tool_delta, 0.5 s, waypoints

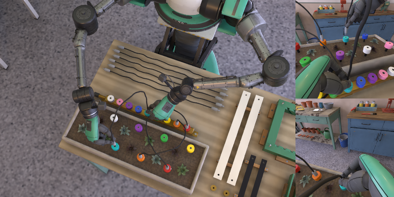R -228 1237 305, 58 80 -17, -39 9 -92, 0, tips 15 39 125, 17 54 126, 7 45 64, -10 43 56, -22 42 51. L -86 1323 457, -55 80 23, 40 1 92, 0, tips 17 -38 125, 17 -54 126, 6 -44 68, -10 -42 60, -22 -40 55. Base. Camera 1413, -6 93 36, 100 7 0

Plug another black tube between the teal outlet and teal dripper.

R493503510506500505500t501511497i502489496m500500499r500500500l501499501 L494501507499499499500t499489497i501511496m500500500r500500499l500500500 B500500500
